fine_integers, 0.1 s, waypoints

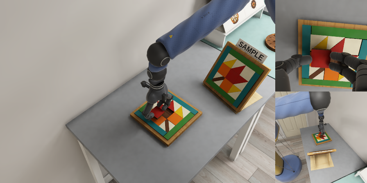R 736 -84 54, 1 0 -100, 4 -100 0, 45, tips 0 -35 159, 15 32 160, -15 32 160. Base. Camera 203 460 1045, 52 -43 -74, -68 -73 -6
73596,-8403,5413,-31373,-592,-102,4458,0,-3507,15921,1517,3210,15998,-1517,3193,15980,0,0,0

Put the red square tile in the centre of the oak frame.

72035,-12462,4168,-31446,-392,-25,2963,0,-3286,15906,1517,2918,15899,-1517,2986,15881,2,-3,-5
